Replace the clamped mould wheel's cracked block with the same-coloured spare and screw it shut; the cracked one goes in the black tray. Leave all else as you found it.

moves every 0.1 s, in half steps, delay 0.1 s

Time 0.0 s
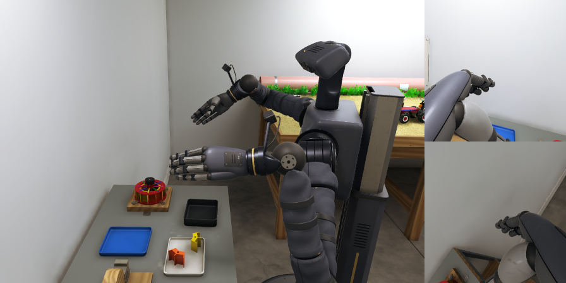C521 R491595561437547439452538579096t515488623i521606624m504606625r487607622l472604602e563594637 L492584429438553558578539549096t515512623i521394624m504394625r487393622l472396602e562644394

hold
R500498500 L500498500
R500492500e500492500 L500492500e500492500
R500482500e500482500 L500482500e500482500
R500474500e500474500 L502474500e502474502
R500466500e500466500 L502466500e502468502
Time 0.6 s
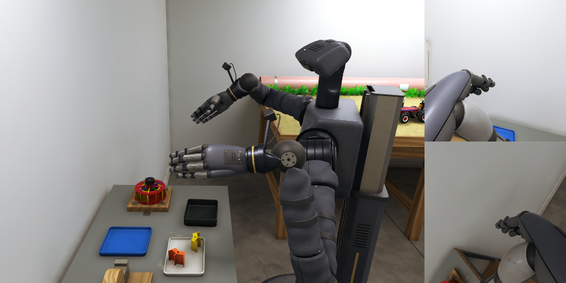C521 R491593561437547439452538579096t515488623i521606624m504606625r487607622l472604602e563592637 L492582429438553558578539549096t515512623i521394624m504394625r487393622l472396602e562642394

R500460500e500460500 L500460500e500460500
R500452500e500456500 L500452500e497452496
R500446500e498452500 L500446500e493446491
R502452500e498454500 L500452500e497452496
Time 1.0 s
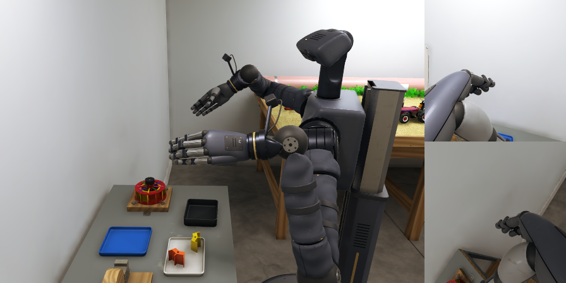C521 R491584561437547439452538579096t515488623i521606624m504606625r487607622l472604602e563584637 L492573429438553558578539549096t515512623i521394624m504394625r487393622l472396602e562633393

R502460500e500460500 L500460500e500460500
R500462500e500462500 L500462500e500462502
R500458500e500460500 L500458500e500460500
R500458500e500458500 L500458500e500458500
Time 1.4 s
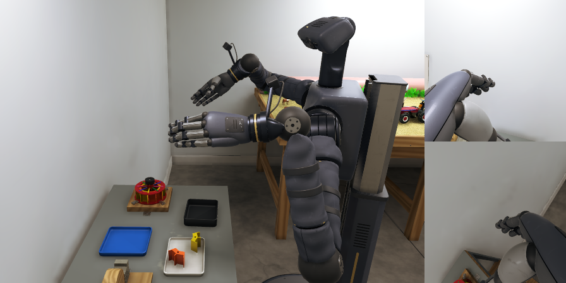C521 R491575561437547439452538579096t515488623i521606624m504606625r487607622l472604602e562575637 L492563429438553558578538549096t515512623i521394624m504394625r487393622l472396602e561623393

R500460500e502460500 L500460500e502460500
R500460500e500458500 L500460500e500460500
R500460500e500460500 L502460500e500460500
R500460500e500462500 L502460500e500462500
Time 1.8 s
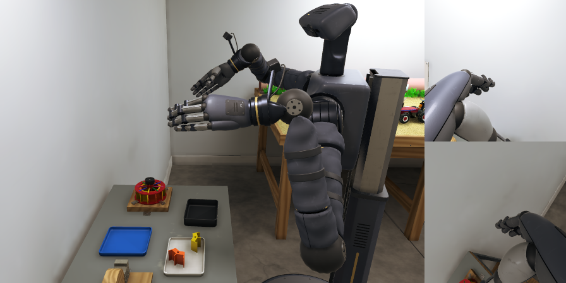C521 R491565561437547439452538579096t515488623i521606624m504606625r487607622l472604602e562565637 L492554429438553558578538549096t515512623i521394624m504394625r487393622l472396602e561614393

R502462500e500462500 L500462502e500462502
R502462500e502460500 L500462500e502462502
R500460500e500458500 L500458500e500460500
R500460500e500460500 L500460500e500460500
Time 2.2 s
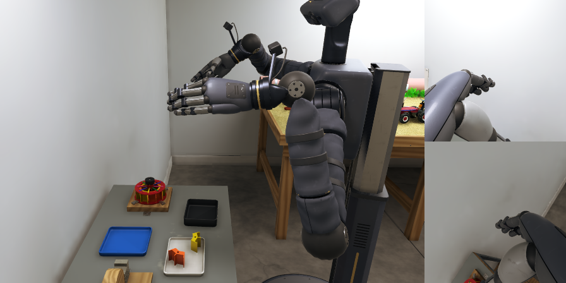C521 R491557561437547439452538579096t515488623i521606624m504606625r487607622l472604602e563557637 L492545429438553558578539549096t515512623i521394624m504394625r487393622l472396602e561606393

R500460500e500462500 L500462500e502462502
R500460500e500460500 L500460500e502460502
R500454500e500456500 L500454500e498454498
R500458500e500458500 L500458500e500458500
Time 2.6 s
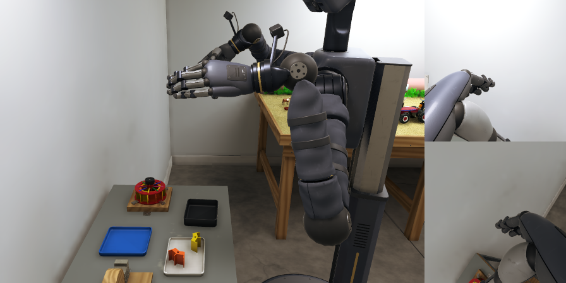C521 R491548561437547439452538579096t515488623i521606624m504606625r487607622l472604602e562548637 L492536429438553558578538549096t515512623i521394624m504394625r487393622l472396602e561597393

R500458500e500458500 L500458500e500458500
R500460500e502458500 L500460500e500460500
R500462500e502462500 L502462500e500462500
R502462500e500464500 L502462500e500462500
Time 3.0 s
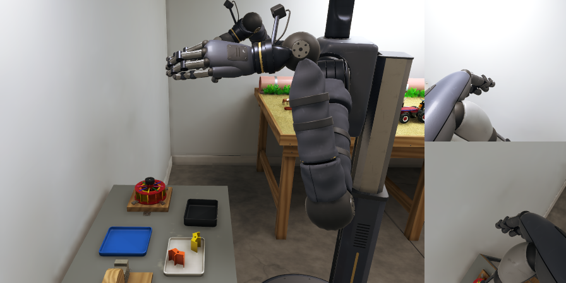C521 R491539561437547439452538579096t515488623i521606624m504606625r487607622l472604602e562538637 L492527429438553558578539549096t515512623i521394624m504394625r487393622l472396602e561588393

R502460500e500462500 L500462502e500462500
R500462500e500462500 L500462500e500462502
R500462500e500460500 L500460500e500462502
R500464500e502460500 L500462500e502462502
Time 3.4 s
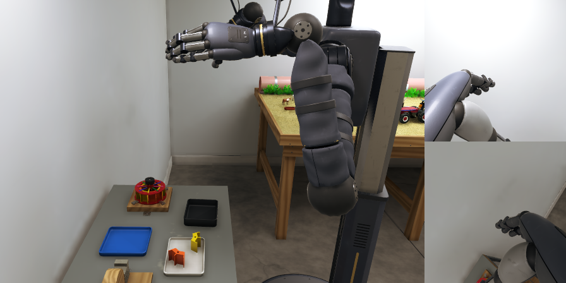C521 R491530561437547439452538579096t515488623i521606624m504606625r487607622l472604602e562530637 L492519429438553558578538549096t515512623i521394624m504394625r487393622l472396602e561579393

R500468500e502464502 L500470500e505470507
R500476502e502474502 L500478500e507478507
R500486502e502486500 L500486500e503486504
hold
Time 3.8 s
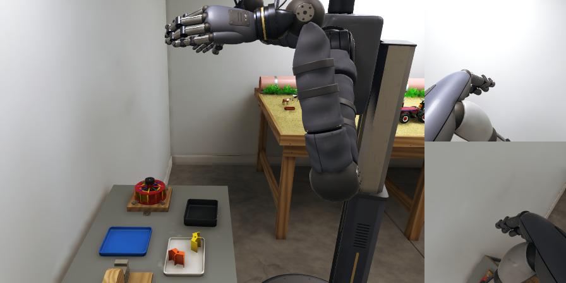C521 R491524561437547439452538579096t515488623i521606624m504606625r487607622l472604602e563523637 L492512429438553558578539549096t515512623i521394624m504394625r487393622l472396602e562573394

hold
L500498500
B498500494
B493500479
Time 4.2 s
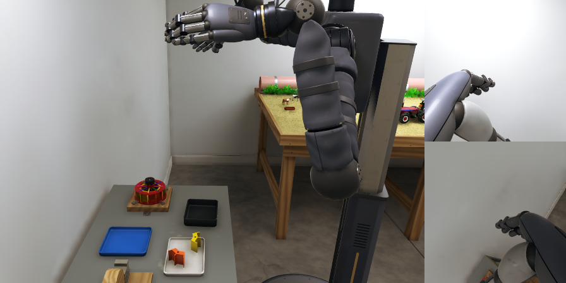C521 R491523561437547439452538579096t515488623i521606624m504606625r487607622l472604602e563522637 L492512429438553558578538549096t515512623i521394624m504394625r487393622l472396602e562572394

R504498500 L502498502 B487500462
L506496505 B483501452
B484501455
B489500469
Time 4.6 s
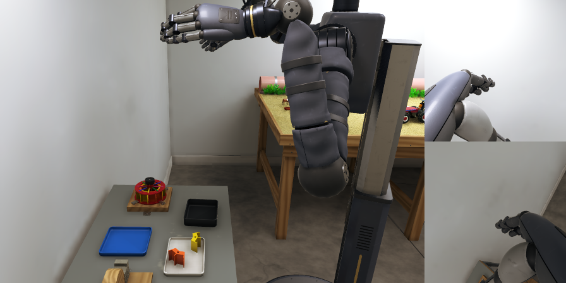C521 R501523570431547445460538583096t515488623i521606624m504606625r487607622l472604602e580522639 L489512439444553564583538541096t515512623i521394624m504394625r487393622l472396602e556572397

hold
L490504494
hold
hold
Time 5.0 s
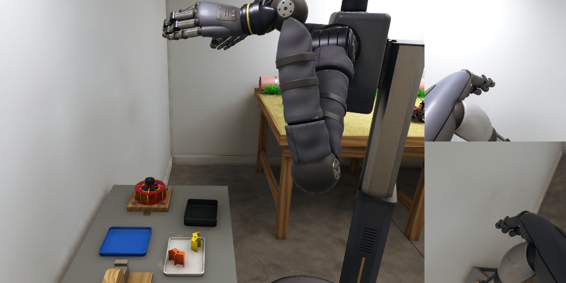C521 R508523575428547449464538585096t515488623i521606624m504606625r487607622l472604602e591522640 L489511445447553567585539536096t515512623i521394624m504394625r487393622l472396602e552572399

hold
hold
R502498500
hold
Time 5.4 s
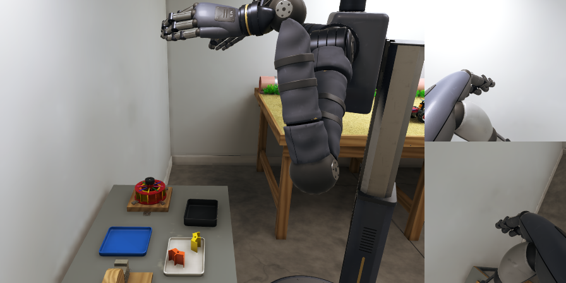C521 R508523575428547449464538585096t515488623i521606624m504606625r487607622l472604602e590522640 L489511445447553567585539536096t515512623i521394624m504394625r487393622l472396602e553572399

hold
hold
hold
Lr500504501
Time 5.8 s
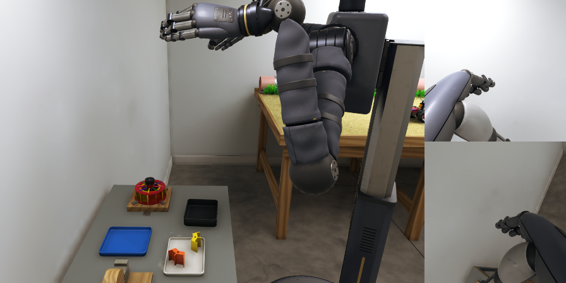C521 R507523575428547449464538585096t515488623i521606624m504606625r487607622l472604602e590522640 L488512444447553567585538536096t515512623i521394624m504394625r487393622l472396602e553572399

Li501500500m501500500r500524499l501512505
Li502500500m502500500r501558481l505543504
Lr502560455l507563481
Li502500500r502540450l505551457
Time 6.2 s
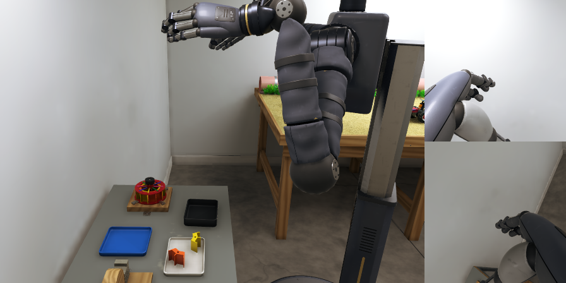C521 R507523575428547449464538585096t515488623i521606624m504606625r487607622l472604602e590522640 L489511444447553567585539536096t515512623i522395624m505394625r487421620l473411608e553572399

Lr502512466l503524457
hold
Ll501499491
L498506502498502502500t500495501i500509501m500506500r500499495l500499495
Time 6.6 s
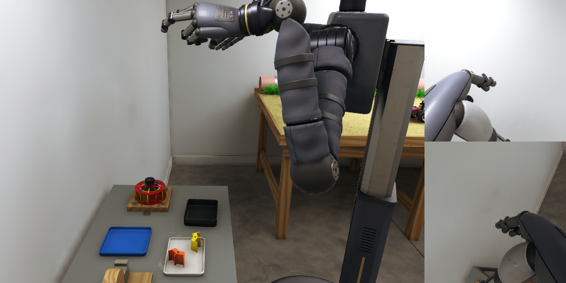C521 R507523575428547449464538585096t515488623i521606624m504606625r487607622l472604602e590522640 L489511444447553567585539536096t515512623i524395624m506394625r490460571l479462564e552572399

L492520510490508504500t500488501i500515501m500512500
L483540522482518508500i500514500m500512500r500500497
L473564537470530515500t500487500i500511500m500512500
L465584547460540519500t500487500i500512500m500512500
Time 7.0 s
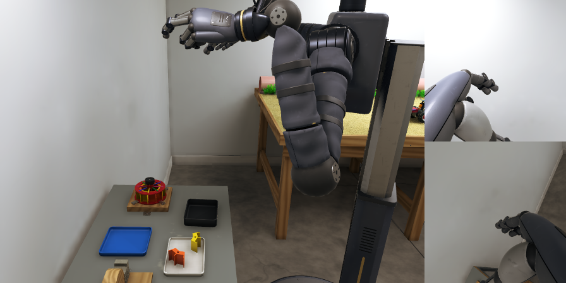C521 R507523575428547449464538585096t515488623i521606624m504606625r487607622l472604602e590522640 L487516447450556566586544528081t515502624i524409625m506404625r490460566l478461559e555575401

L459598553454544521500t500486500i500512500m500512500
L455604557453546523500t500488500i500505500m500512500
L457606559451548525500t500496500i500504500m500505500
L457606561451548525500t500497500m500504500
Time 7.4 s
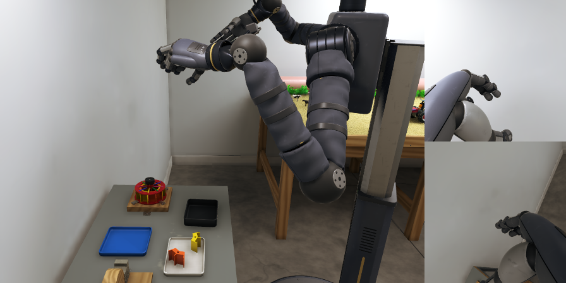C521 R507523575428547449464538585096t515488623i521606624m504606625r487607622l472604602e590522640 L479537458461570560580558483053t515487624i524421625m506418625r490460566l478461559e560582406

L457606561451548523500t500496500i500504500r500500499
L457606561451548523500t500501500i500501500r500499500
L457604561451548525500t500495500i500503500m500503500
L459606561451548525500t500501500i500499500m501501500r500500501
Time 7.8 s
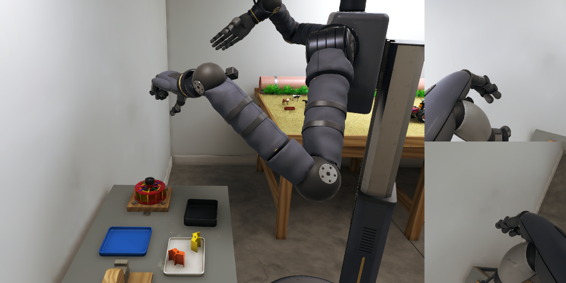C521 R507523575428547449464538585096t515488623i521606624m504606625r487607622l472604602e590522640 L470560471467583545554556437046t515483624i524424625m506422625r490460566l478461559e555579404

L459606561451548523500t500499500e428478510
L459606559451548523500t500501500e423484526
L459606559451548525500m500499500r500500499e423492540
L463606557453546523500e429500552
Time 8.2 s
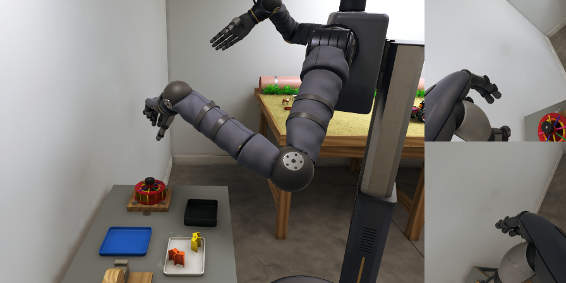C521 R507523575428547449464538585096t515488623i521606624m504606625r487607622l472604602e590522640 L461584483465590525517533407045t515483624i524423625m507423625r490460567l478461559e540574407

L469602551458540519500
L475592539468530517500
L488570518482518510500
L498544504
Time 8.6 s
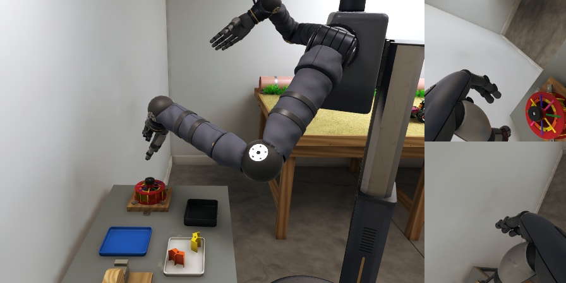C521 R507523575428547449464538585096t515488623i521606624m504606625r487607622l472604602e590522640 L453606493457590509485503401046t515483624i524423625m507422625r490460566l478461559e529576418

L500518500
L500504498
hold
hold
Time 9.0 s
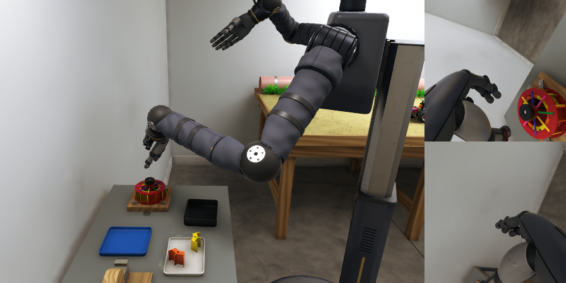C521 R507523575428547449464538585096t515488623i521606624m504606625r487607622l472604602e590522640 L453612494455589508482500402046t515483624i524423625m507422625r490460566l478461559e529577419

hold
L498504500496520494500
L496510498492542488500
L494516500486564482500
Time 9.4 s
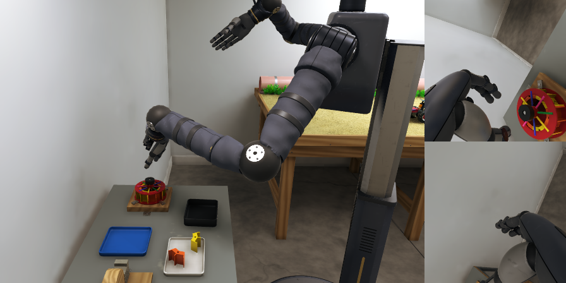C521 R507523575428547449464538585096t515488623i521606624m504606625r487607622l472604602e590522640 L453613494457590510477499403046t515483624i524423625m507422625r490460566l478461559e527576420

L492522502482584480500
L492522504478594483500
L494520504472594487500
L496520504468594493500
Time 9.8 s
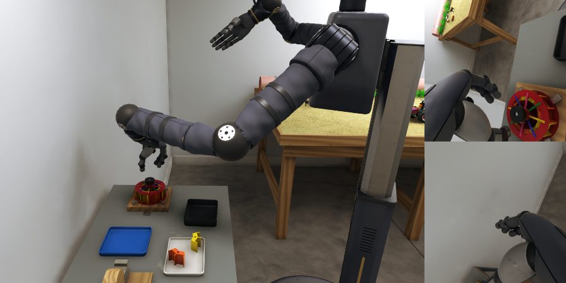C521 R507523575428547449464538585096t515488623i521606624m504606625r487607622l472604602e590522640 L452617494478596517427495432046t515483624i524423625m507422625r490460566l478461559e511569435

L498520506468594497500
L500524504470586501500
L498530502476572505500
L500536500484544504500
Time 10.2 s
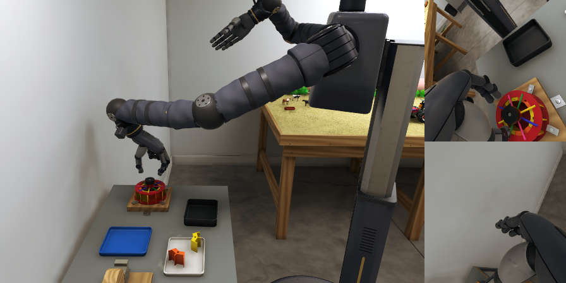C521 R507523575428547449464538585096t515488623i521606624m504606625r487607622l472604602e590522640 L452622495489599506401490495046t515483624i524423625m507422625r490460566l478461559e499559459

L500536500492518502500
L500524500
L500508500
hold
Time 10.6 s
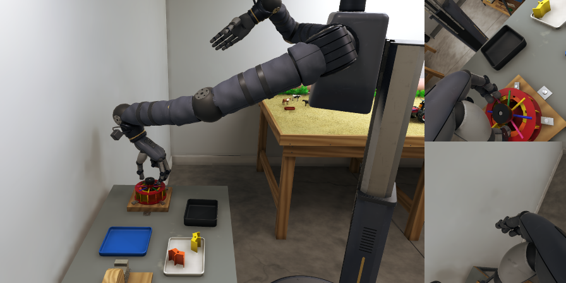C521 R507523575428547449464538585096t515488623i521606624m504606625r487607622l472604602e590522640 L452629495489599502402489517046t515483624i524423625m507422625r490460566l478461559e499558468

hold
Lt500492500i500509500m500509500
Lt500488500i500512500m500512500
Li500511500m500512500
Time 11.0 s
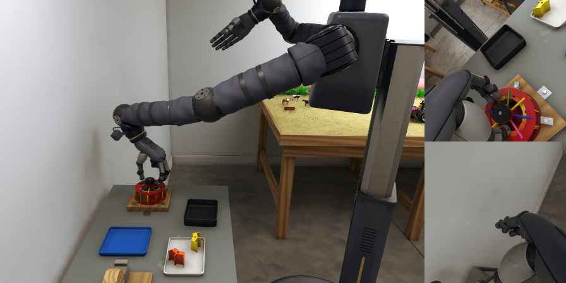C521 R507523575428547449464538585096t515488623i521606624m504606625r487607622l472604602e590522640 L452629495488599501402488516038t515480624i524427626m507427626r490460566l478461559e499558468

Lt501490498i499504499m500504498r500500499
Lt502477493i499508497m499507496r500500497l501500498
Lt504467487i498513495m499511494
L504500500500490500500t504464484i498515494m499512494r500500497l501499497
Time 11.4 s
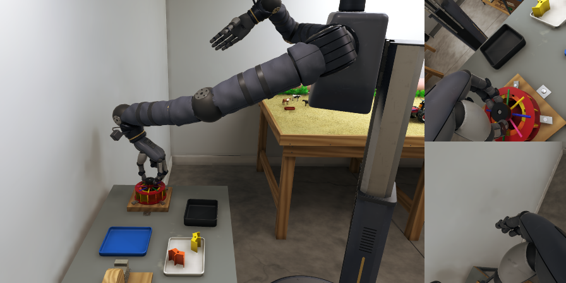C521 R507523575428547449464538585096t515488623i521606624m504606625r487607622l472604602e590522640 L452629495488599502402488516023t515473624i524434625m506436623r490460564l479461558e499558468

L504500500500472500500t505463483i498517494m500512495r500500497
L504500500502452500500t505461482i497520493m500515494l501500498
L504500500502434500500t506463484i497519494r500500497l500500498
L502500500500416500500t506467486i497516495m499513495l500500498
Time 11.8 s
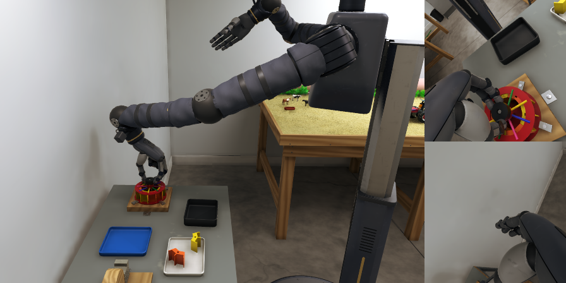C521 R507523575428547449464538585096t515488623i521606624m504606625r487607622l472604602e590522640 L451629495488599499401488491021t513472624i524435624m506437623r490460561l479460556e500558466

L502500500500400502500t507471489i498512496m499510496r500500497l500500498
L502502500500388502500t506476492i499509497m500507497r500499497l500499498
L502502500502386500500t506481494i499507498m500505498l500499498e542546411
L502502500502386500500t506483496i499506499m501503500l500499498
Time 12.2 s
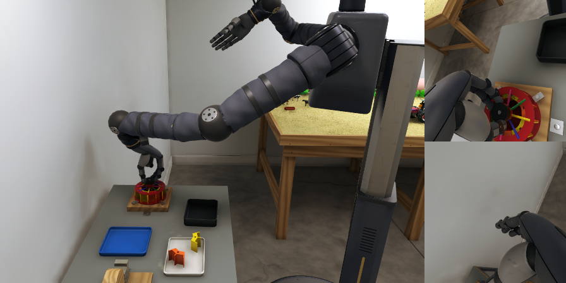C521 R507523575428547449464538585096t515488623i521606624m504606625r487607622l472604602e590522640 L451629495491599491434487426022t512473624i524435625m506437623r491459558l479460553e504566453

L502502500500384500500t506485496r499499499
L502500500500386500500m500504499l500499499
L502502500502390500500r499499499
L504502502502390500500i499507498r500498499
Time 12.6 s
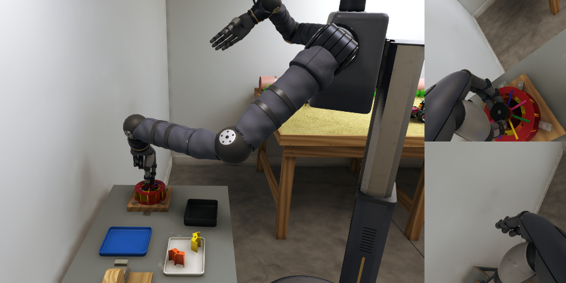C521 R507523575428547449464538585096t515488623i521606624m504606625r487607622l472604602e590522640 L451629495501599487511487401023t513473624i524434625m506436624r490458556l478459551e515574436

L504502502502390500500t506482495i499508497m500505498
L504502502502392500500t506480494i499510497m500507497
L504502502500390500500t507479494e539544523
L502502502500386500500t507475492i498512496m500509496
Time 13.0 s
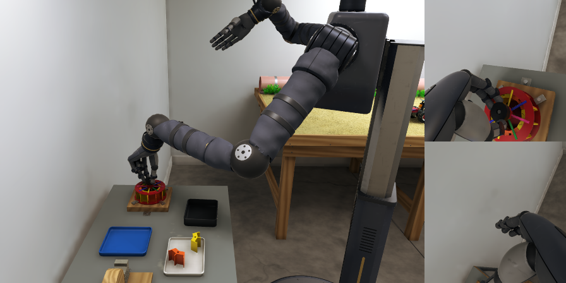C521 R507523575428547449464538585096t515488623i521606624m504606625r487607622l472604602e590522640 L451629494510599493579488440022t513473624i524434625m506436624r490457556l478458551e524580431

L502500504500384500500i498513496m500510496
L502500504500386500500
L502500504500386500500
L502500504500386500500
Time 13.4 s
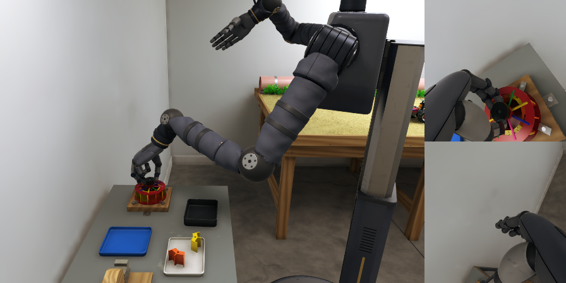C521 R507523575428547449464538585096t515488623i521606624m504606625r487607622l472604602e590522640 L451629494512599503597488520022t514472624i524435625m506436624r490457556l478458551e530589443

L502500504500386500500t507477493i498511497m500508497
L500500504500386500500t507478493e478488601
L500500502500386500500t506479493
L500500502500386500500t506480494i498511497m500507497
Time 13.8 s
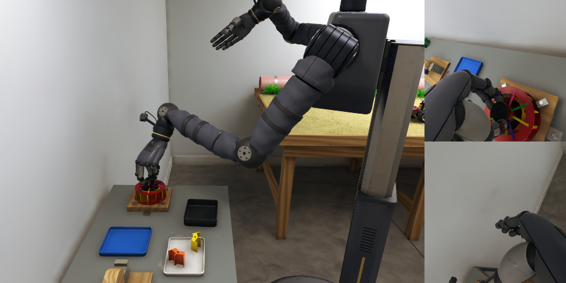C521 R508523575428547449464538585096t515488623i521606624m504606625r487607622l472604602e590522640 L452629494506599511549488586022t514472624i524434625m506436624r490457556l478458551e529591464

L498500502500386500500t506481494i498510497
L500500502500402500500
L498500502500446500500m500507498
Lt505480494i498511497
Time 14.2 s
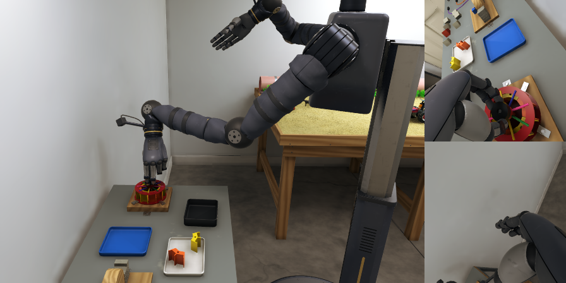C521 R507523575428547449464538585096t515488623i521606624m504606625r487607622l472604602e590522640 L452629494497599512478488597022t515472624i524434625m506436623r490457556l478458551e522583482

Lt505478493i498513496m500509497
hold
Lt503487496i499508498m500505498
Lt500498500i500501500m500501500
Lt500501500i500499500m500499500
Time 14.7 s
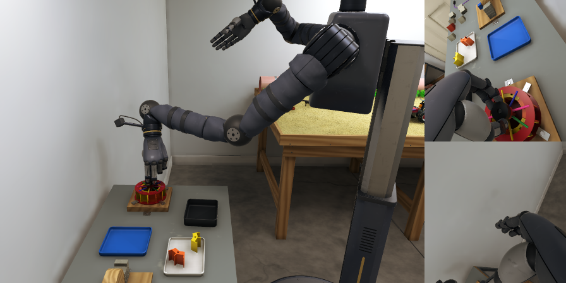C521 R508523575428547449464538585096t515488623i521606624m504606625r487607622l472604602e590522640 L452629494497599511476488596023t516473624i524434625m506436624r490457556l478458551e521581483

Lt500502500i500497500m500497500
Lt500503500i500496500m500496500
Lt500506500i500494500m500493500r500501501l500501501
Li500496500m500492501r500501502l500500503
Lm500495501r500502506l501502505
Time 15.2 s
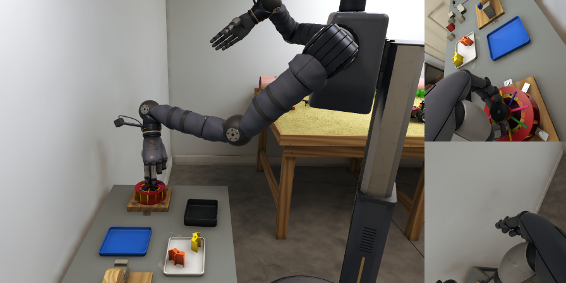C521 R507523575428547449464538585096t515488623i521606624m504606625r487607622l472604602e590522640 L451629494497599512476488596031t515477624i524429625m506432624r490457556l478458551e521581483

Lr500501504l500501503
Lr500501507l501502505
L500500500500516500500r500501505
L498500498500560500500l501501503e521530460
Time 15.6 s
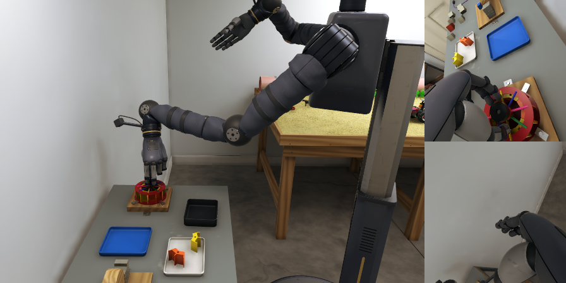C521 R507523575428547449464538585096t515488623i521606624m504606625r487607622l472604602e590522640 L451629494497599512476488596039t515480624i524427625m506427625r490459561l478460556e521581483

L496500498500598500500l500500502
L500502500500612500500r500500501
L500500500500614500500m501499500e530532407
L498500502500614500500
